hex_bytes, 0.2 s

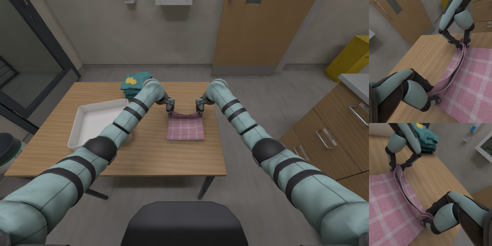R 75 546 475, -6 97 -24, -32 21 92, 0, tips 13 28 104, 18 38 104, 3 36 105. L -69 546 475, 5 97 -25, -34 -22 -92, 0, tips 14 -27 104, 18 -38 104, 4 -35 104. Base. Head 0 48. Camera 1401, 0 80 60, 100 0 0

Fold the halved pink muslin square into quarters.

7F681A81D8357F37FEFFF8008008008008008008008008007F47DF81A7E07F87F3FFF800800800800800800800800800800800800800800
